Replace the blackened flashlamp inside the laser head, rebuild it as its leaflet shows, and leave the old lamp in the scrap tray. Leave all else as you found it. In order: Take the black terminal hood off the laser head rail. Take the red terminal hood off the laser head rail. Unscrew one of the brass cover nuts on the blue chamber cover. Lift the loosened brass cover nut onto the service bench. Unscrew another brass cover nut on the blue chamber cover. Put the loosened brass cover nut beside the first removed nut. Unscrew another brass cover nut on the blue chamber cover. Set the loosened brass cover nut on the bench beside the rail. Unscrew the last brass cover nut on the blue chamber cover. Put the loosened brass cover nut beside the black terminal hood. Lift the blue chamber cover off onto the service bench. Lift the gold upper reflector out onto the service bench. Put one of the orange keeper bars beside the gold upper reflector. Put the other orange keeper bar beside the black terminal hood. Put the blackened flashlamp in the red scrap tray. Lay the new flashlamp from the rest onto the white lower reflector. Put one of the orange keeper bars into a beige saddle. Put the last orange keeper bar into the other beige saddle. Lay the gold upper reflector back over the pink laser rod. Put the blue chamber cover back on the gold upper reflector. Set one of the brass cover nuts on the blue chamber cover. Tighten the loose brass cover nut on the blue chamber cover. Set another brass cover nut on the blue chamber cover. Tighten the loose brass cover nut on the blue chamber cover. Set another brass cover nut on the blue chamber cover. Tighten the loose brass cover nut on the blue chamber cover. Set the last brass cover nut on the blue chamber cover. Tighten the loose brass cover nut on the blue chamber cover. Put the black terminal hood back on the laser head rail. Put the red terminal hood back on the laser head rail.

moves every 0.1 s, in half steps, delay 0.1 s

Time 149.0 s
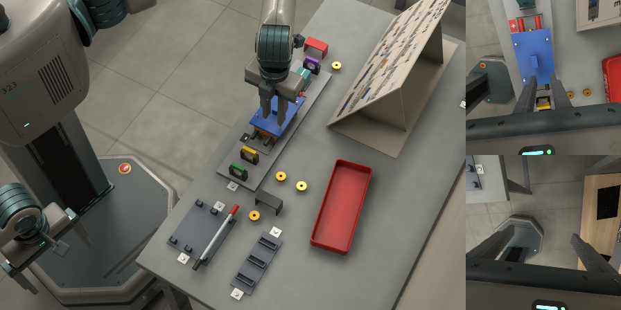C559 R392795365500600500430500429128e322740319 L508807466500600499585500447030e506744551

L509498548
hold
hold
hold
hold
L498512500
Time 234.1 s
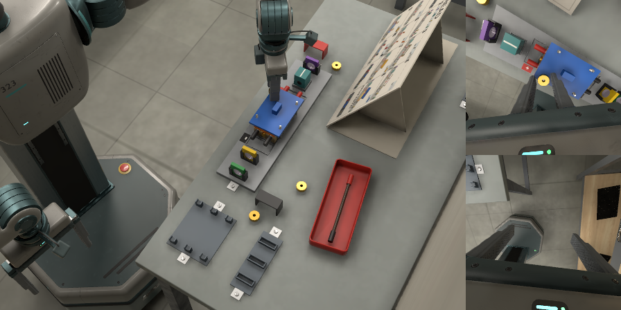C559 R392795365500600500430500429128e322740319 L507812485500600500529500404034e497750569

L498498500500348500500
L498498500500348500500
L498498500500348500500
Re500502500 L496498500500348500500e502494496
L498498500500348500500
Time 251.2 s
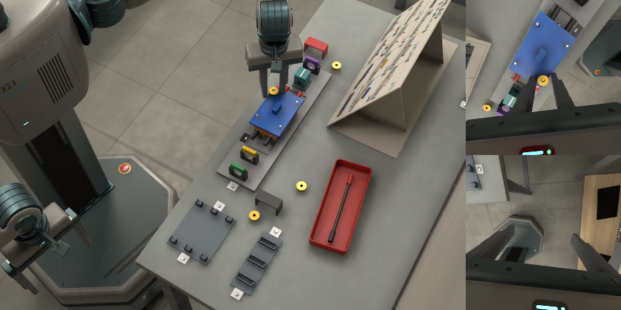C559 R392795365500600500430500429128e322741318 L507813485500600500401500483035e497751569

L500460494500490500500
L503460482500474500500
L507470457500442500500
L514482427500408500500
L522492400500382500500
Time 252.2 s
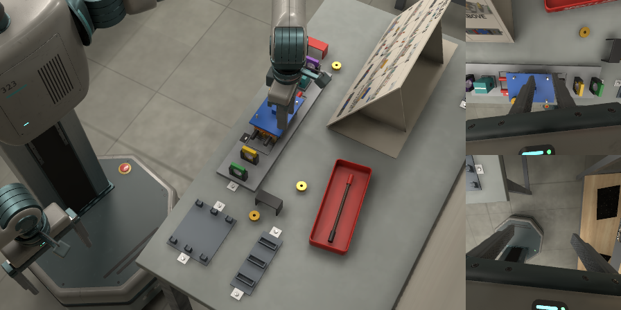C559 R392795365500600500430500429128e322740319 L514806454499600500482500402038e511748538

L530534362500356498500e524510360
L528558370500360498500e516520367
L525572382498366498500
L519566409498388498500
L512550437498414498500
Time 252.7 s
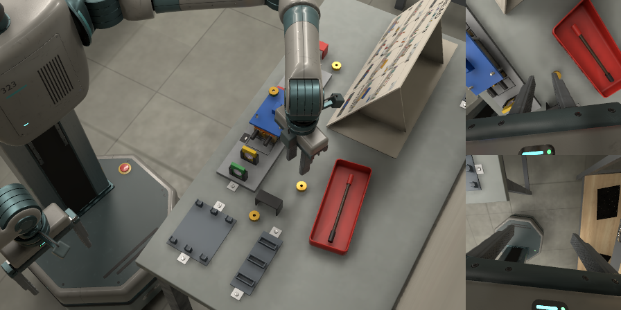C559 R392795365500600500430500429128e322740319 L520817428499600501570501428038e514752513

L506528468498448498500
L503512486
hold
hold
hold
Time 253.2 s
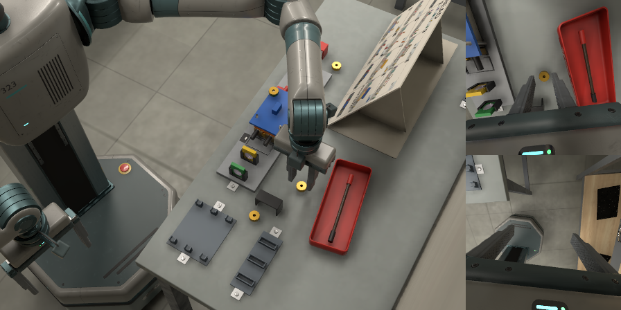C559 R392795365500600500430500429128e322740319 L521821424500600500584500446038e514754509

L500514500500500500500
L500528500
L500536500
L500530500
L498518500
L498508502500500500475
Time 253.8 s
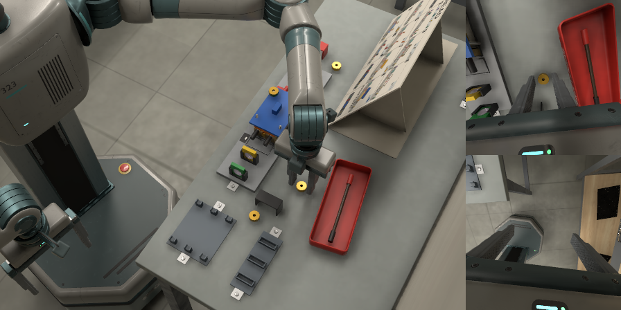C559 R392795365500600500430500429128e322740319 L522826423500600500584500446038e514757508

hold
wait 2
L498496502
L498484502500496500500
L498464504500490500500
Re502500500 L495432512500462498500e502466506
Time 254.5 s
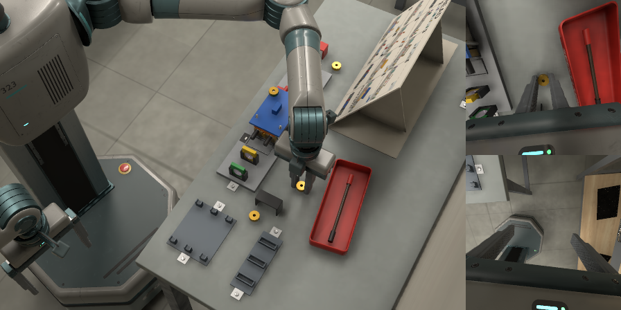C559 R392795365500600500430500429128e322740319 L522826424500600500585500447024e514756509

L489406525500430500500e503452518
L485402543500396500500
L480416561500374502500
L475448578500362502500
L471472588500358502500
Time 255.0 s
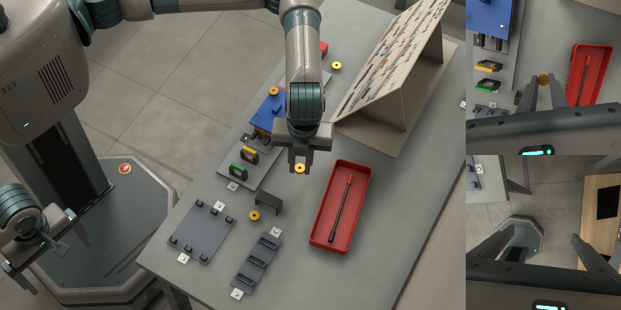C559 R392795365500600500430500429128e322740319 L519810431500600500600500503024e514748517

L470490594502356502500e491498585
L468496594502356502500e487494587
L467498590502356502500
L469498584500356502500
L474498572500356502500
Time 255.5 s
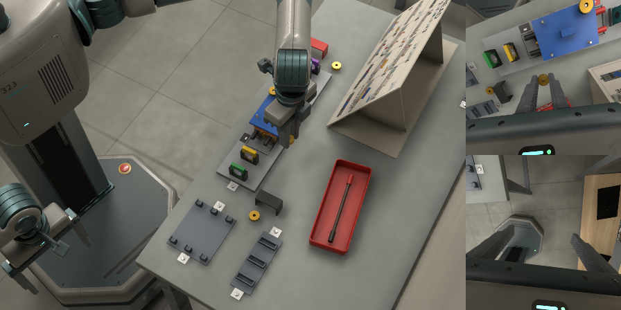C559 R392795365500600500430500429128e322740319 L513808449500600500551500586024e512748535

L481498557500356500500
L486500537500356500500e492498529
L491498521500356500500e495494516
L494498508500356500500
L498498504500360502500
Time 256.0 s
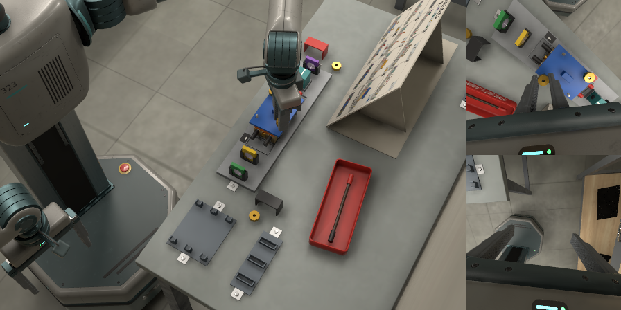C559 R392795365500600500430500429128e322740319 L510808458500600500454500589024e509747543

L498498502500384500500
L498498500500412500500
L498498500500448500500
hold
hold
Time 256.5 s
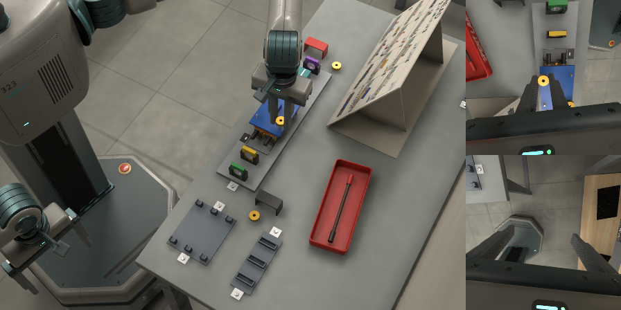C559 R392795365500600500430500429128e322740319 L510808458500600500408500539024e510748543

hold
hold
L496502500
L496508500500500498500
L496516500
L498520500
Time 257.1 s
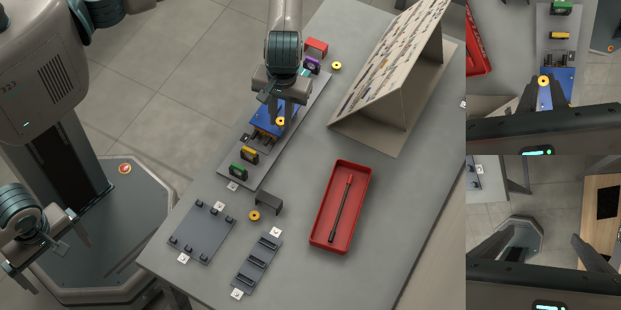C559 R392795365500600500430500429128e322740319 L510808458500600500407500538024e510748543

L498518502
L498512502
hold
hold
L498500502
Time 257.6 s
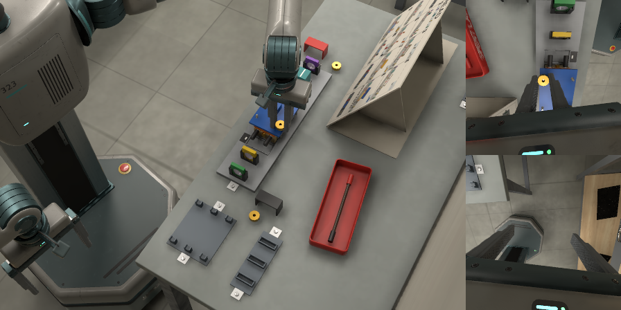C559 R392795365500600500430500429128e322740319 L510812458500600500407500538024e509749543

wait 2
L498500502500548500500e500498498
L498500502500596500500
L498500502500636500500
L498500502500648500500e500502498
L498500502500650500500
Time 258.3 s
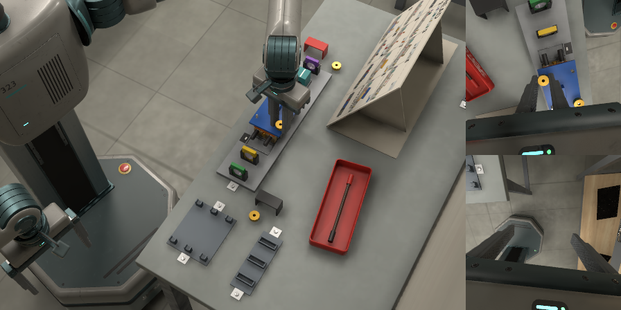C559 R392795365500600500430500429128e322740319 L510812458500600500437500578024e509749543

L498500502500652500500
L498500500500652500500e502500496
L498500500500652500500
L498500500500652500500
L498500500500652500500
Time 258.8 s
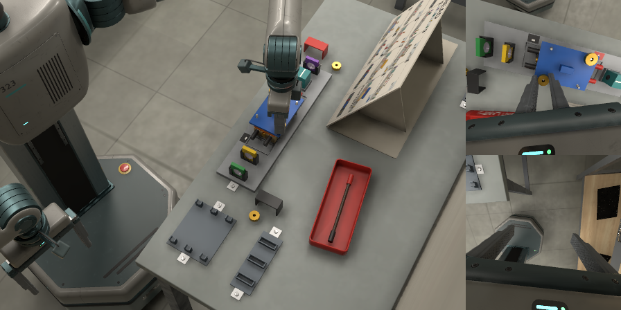C559 R392795365500600500430500429128e322739319 L510812458500600500538500593024e509749543

L498500502500652500500e502502496
L498500502500652500500
L498500502500652500500
L498500500500652500500e504500496
L498500500500652500500
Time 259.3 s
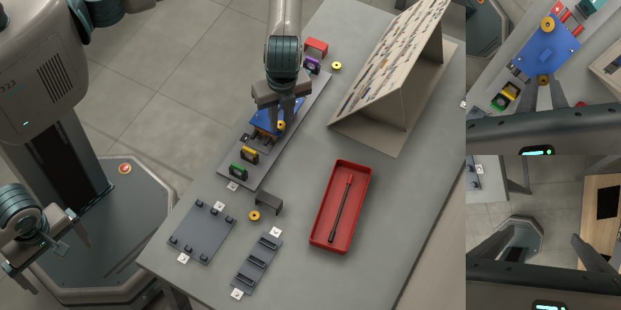C559 R392795365500600500430500429128e322740319 L510812458499600500599501512024e509750543

L498500500500652500500
L498500500500652500500
L498500500500652500500e502500498
L496500500500652500500
L496500502500652500500
